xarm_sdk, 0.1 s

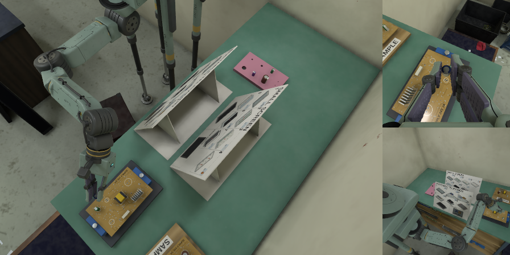R 804 427 163, 65 25 -72, 36 -93 1, 15. Base. Camera 722 703 925, -33 -21 -92, -60 80 3
arm.set_servo_cartesian([804.3, 427.5, 162.8, 179.4, -43.9, 21.8])
arm.set_gripper_position(103)
base.move(0.0, 0.0, 0.0)

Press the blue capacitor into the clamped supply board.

arm.set_servo_cartesian([804.2, 427.7, 162.9, 179.4, -44.0, 21.8])
arm.set_gripper_position(0)
base.move(0.3, 0.1, 0.0)
